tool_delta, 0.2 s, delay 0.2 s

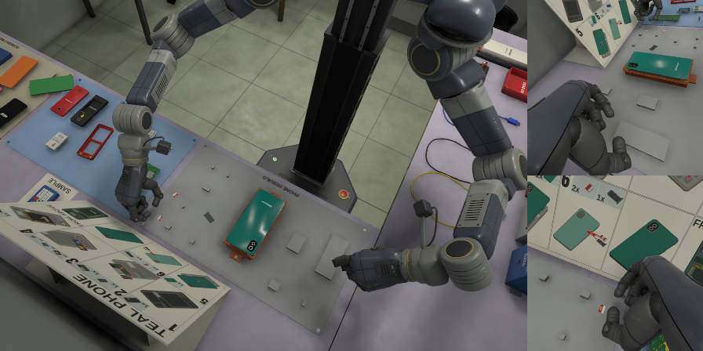R -238 848 361, 34 92 -20, -49 -1 -87, 6, tips 17 32 106, 18 62 108, 6 43 74, -10 41 66, -21 39 59. L 231 763 228, -11 91 39, 97 0 26, 17, tips 17 -24 106, 17 -69 108, 6 -43 74, -10 -41 66, -21 -39 59. Base. Camera 880, 4 87 49, 100 -5 0

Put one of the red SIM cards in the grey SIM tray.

R500500512500500500501t500500500i500500500m500500500r500500500l500500500 L500500500500500500501t500500500m500500500r500500500l500500500 B500500500
